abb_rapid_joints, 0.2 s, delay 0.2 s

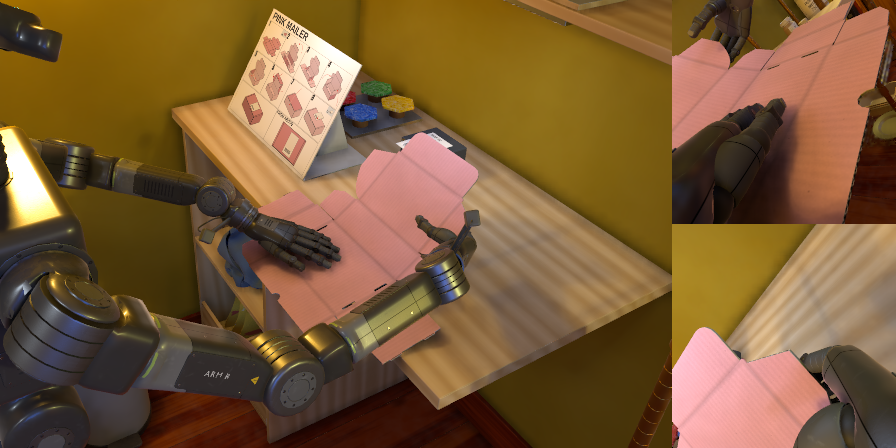R joints 50 4 -6 52 61 -51 52, 711 -70 1028, 20 98 -9, 87 -22 -44, 61, tips 15 10 124, 21 86 125, 4 84 125, -12 85 122, -28 87 109. L joints 40 45 -61 92 73 -25 -25, 512 128 857, 27 -24 -93, -56 75 -35, 32, tips 56 -104 75, 27 -144 96, 5 -157 98, -17 -148 94, -40 -124 84. Torso joints 356. Base. Camera -66 -849 1797, 47 67 -58, 83 -55 4
T_ROB_R: MoveAbsJ [50.0,4.5,-6.4,52.0,60.6,-51.0,52.3], vmax, fine, tool0;
T_ROB_R: g_MoveTo 60.9;
T_ROB_R: Set_thumb [15.3,9.5,124.4];
T_ROB_R: Set_index [21.3,86.4,125.4];
T_ROB_R: Set_middle [4.1,84.3,125.5];
T_ROB_R: Set_ring [-12.4,84.8,121.7];
T_ROB_R: Set_little [-27.7,86.7,109.2];
T_ROB_L: MoveAbsJ [40.2,45.1,-60.8,92.4,73.4,-25.4,-24.6], vmax, fine, tool0;
T_ROB_L: g_MoveTo 31.7;
T_ROB_L: Set_thumb [55.7,-103.6,74.5];
T_ROB_L: Set_index [27.5,-144.0,96.5];
T_ROB_L: Set_middle [4.7,-156.7,97.8];
T_ROB_L: Set_ring [-17.1,-147.9,93.8];
T_ROB_L: Set_little [-40.2,-123.6,84.5];
Set_torso [356.0];
Set_base [0.0,0.0,0.0];

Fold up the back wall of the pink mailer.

T_ROB_R: MoveAbsJ [45.8,6.6,-8.6,60.4,63.9,-49.5,51.7], vmax, fine, tool0;
T_ROB_R: g_MoveTo 59.0;
T_ROB_R: Set_thumb [15.2,8.7,124.6];
T_ROB_R: Set_index [21.3,82.4,125.4];
T_ROB_R: Set_middle [4.1,84.1,125.4];
T_ROB_R: Set_ring [-12.4,84.6,121.7];
T_ROB_L: MoveAbsJ [41.0,44.2,-61.5,91.2,72.3,-28.1,-23.0], vmax, fine, tool0;
T_ROB_L: g_MoveTo 15.8;
T_ROB_L: Set_thumb [55.7,-103.7,74.4];
T_ROB_L: Set_index [26.4,-141.9,99.8];
T_ROB_L: Set_middle [4.8,-148.6,107.3];
T_ROB_L: Set_ring [-18.1,-140.2,102.6];
T_ROB_L: Set_little [-40.2,-123.2,85.4];
Set_torso [356.8];
Set_base [-0.1,0.0,0.0];
